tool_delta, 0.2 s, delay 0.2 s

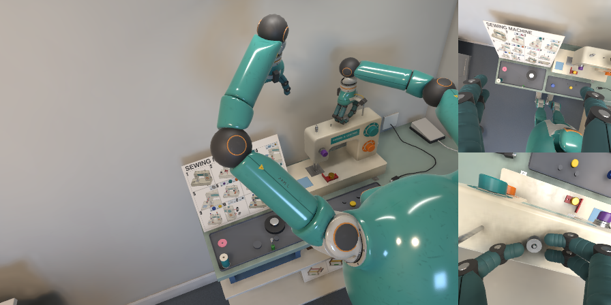R 343 857 1092, 2 100 -1, -79 1 -61, 25, tips 0 -22 130, 12 20 131, -12 20 131. L 19 534 828, -14 96 24, 90 2 43, 126, tips 0 75 145, 12 -74 147, -12 -74 147. Base. Camera 1136, -11 65 75, 99 17 0

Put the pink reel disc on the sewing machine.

R500500490500500500503t500498500i500502500m500502500 L500500500 B500500500
